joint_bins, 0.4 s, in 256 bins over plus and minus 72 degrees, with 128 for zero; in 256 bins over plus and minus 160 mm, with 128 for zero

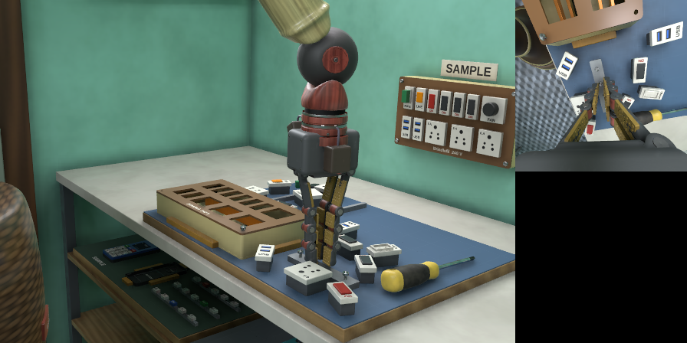R joints 5 21 31 92 0 36 73, 591 -51 54, 0 0 -100, 98 22 0, 10. Torso joints 218. Camera 304 -818 380, 24 94 -25, 97 -24 2

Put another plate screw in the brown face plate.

128 128 128 128 128 128 128 0 128
